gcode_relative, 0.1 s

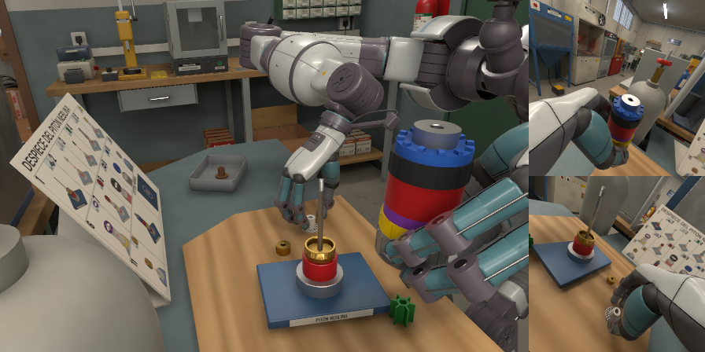R 615 -8 42, -1 0 -100, 100 7 -1, 30, tips 21 33 153, 34 81 155, 9 84 154. L 736 363 244, 46 -58 -67, -78 -62 0, 50, tips 22 -22 153, 33 -92 155, 9 -93 155. Camera 959 557 427, -37 -83 -41, -91 42 -4

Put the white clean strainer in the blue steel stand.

T1 G91 G1 X-0.1 Y0.1 Z0.0 A0.0 B0.0 C0.0 S22.7
T1 M100 (thumb) 0.0 1.0 0.0
T1 M100 (index) 0.0 -1.9 0.0
T1 M100 (middle) 0.0 -1.4 0.0
T2 G91 G1 X-0.1 Y0.1 Z0.0 A0.0 B0.0 C0.0 S34.9
